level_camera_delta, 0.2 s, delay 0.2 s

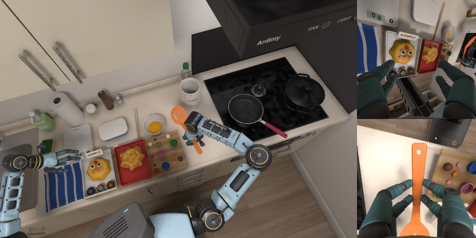R 23 1065 410, 0 100 -1, -87 -1 -49, 15, tips 18 -13 130, 19 18 131, -19 15 131, -19 -14 130. L -560 951 268, 47 85 24, 75 -53 39, 85, tips 19 51 131, 19 -50 131, -19 -50 131, -19 50 131. Base. Camera 2061, -5 89 45, 100 5 0

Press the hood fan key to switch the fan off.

R530585510501498500486t500527484i501458470m501458469r501540471 L500500500500500500501t500501500i500499500m500499500r500501500 B500500500
